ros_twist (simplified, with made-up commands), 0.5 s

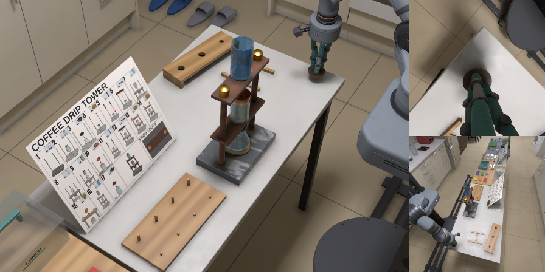R 439 -236 54, 0 0 -100, -100 9 0, 15. Base. Camera -74 1215 1369, 37 -55 -74, -83 -56 0

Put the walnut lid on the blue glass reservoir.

twist: {linear: {x: 0.000, y: -0.001, z: 0.084}, angular: {x: 0.00, y: 0.00, z: 0.00}}
gripper: {position: 0.010}
cmd_vel: {linear: {x: 0.000, y: 0.000}, angular: {z: 0.000}}
